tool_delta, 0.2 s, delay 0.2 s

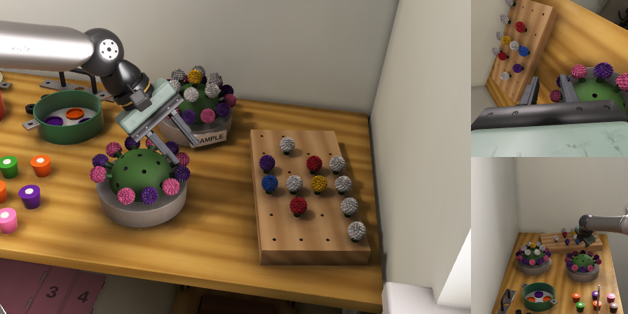R -71 591 763, 59 80 -7, -70 47 -53, 38. Camera 736, 3 62 78, 100 -4 0

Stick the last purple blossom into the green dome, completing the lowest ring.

R491424564478510473500
